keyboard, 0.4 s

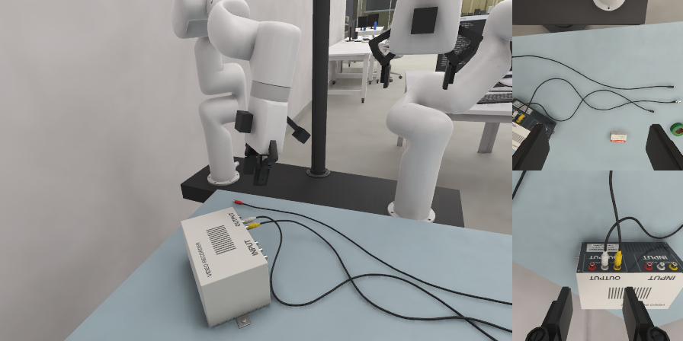R -22 279 568, -24 96 -10, 38 0 -93, 50. L 281 118 563, 0 100 0, 89 0 -46, 89. Camera 1283, -3 44 90, 100 7 0

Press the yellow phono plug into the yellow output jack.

esc
